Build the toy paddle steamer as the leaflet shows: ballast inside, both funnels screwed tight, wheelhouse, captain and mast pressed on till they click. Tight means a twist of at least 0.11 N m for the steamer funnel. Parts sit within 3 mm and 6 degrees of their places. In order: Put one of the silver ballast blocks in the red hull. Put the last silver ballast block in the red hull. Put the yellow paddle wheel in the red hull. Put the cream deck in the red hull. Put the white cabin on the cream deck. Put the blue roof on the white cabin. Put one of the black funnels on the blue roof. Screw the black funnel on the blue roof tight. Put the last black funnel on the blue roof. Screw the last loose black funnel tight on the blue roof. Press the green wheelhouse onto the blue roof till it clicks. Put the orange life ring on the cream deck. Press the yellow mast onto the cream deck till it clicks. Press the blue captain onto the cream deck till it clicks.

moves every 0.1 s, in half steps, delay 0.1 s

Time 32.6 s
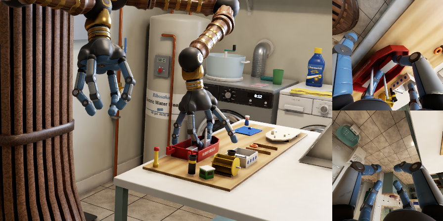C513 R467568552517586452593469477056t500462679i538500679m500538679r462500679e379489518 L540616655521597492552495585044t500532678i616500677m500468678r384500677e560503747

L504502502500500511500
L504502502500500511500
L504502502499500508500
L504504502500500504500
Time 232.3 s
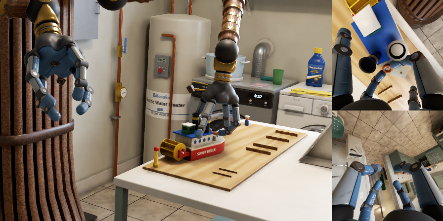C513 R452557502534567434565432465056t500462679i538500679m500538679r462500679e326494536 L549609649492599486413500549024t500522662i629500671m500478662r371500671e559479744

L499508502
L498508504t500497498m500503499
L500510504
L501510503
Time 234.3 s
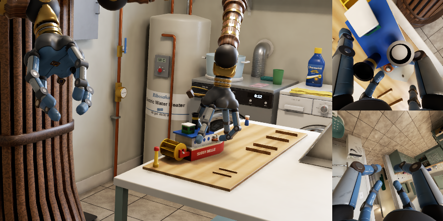C513 R452557502534567434565432465056t500462679i538500679m500538679r462500679e326494536 L549613649492599486413500549034t500527662i629500671m500473663r373500673e560482743

Li501500499
Li504500497
L499498502
hold
L498488504i505500496
L498470504e497476503
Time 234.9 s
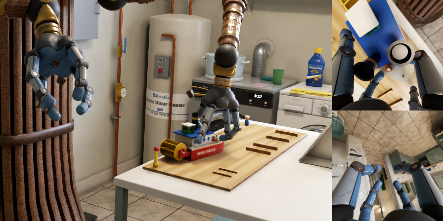C513 R452557502534567434565432465056t500462679i538500679m500538679r462500679e326494536 L549613649492599486413500549035t500528662i627500672m500473663r371500671e560482743

L499448502t500499500i503500497
L499430502i503500498
L498422504500502500500i509500494r492500494e488450517
L499420502t500500501i518500487r490500493e486448511
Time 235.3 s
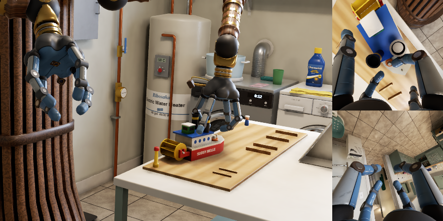C513 R452557502534567434565432465056t500462679i538500679m500538679r462500679e326494536 L549603649492599486413500549035t500527662i625500673m500473663r371500671e558474746

L499426502500500500500i516500488r490500493
L501440503i508500494r490500492
L499462502i505500496m500499500r493500494e498498514
L498484504i505500496e502512510
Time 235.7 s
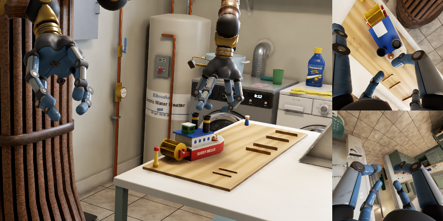C513 R452557502534567434565432465056t500462679i538500679m500538679r462500679e326494536 L549587649493599486413501550035t500527663i640500663m500473663r361500663e555464749

Li505500495r496500496
hold
L499498502r496500496
L499498502r497500497
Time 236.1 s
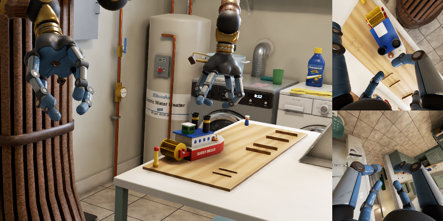C513 R452557503534567434565432465056t500462679i538500679m500538679r462500679e326494536 L549585649492599486413500549036t500527663i644500659m500472663r358500661e555465751

hold
L493502497500504500500m500501499r496500496
L479506484501508498500t500498499i498500502m500504498r497500497
L462508468502514496500t500498500i501500500m500503500r495500496
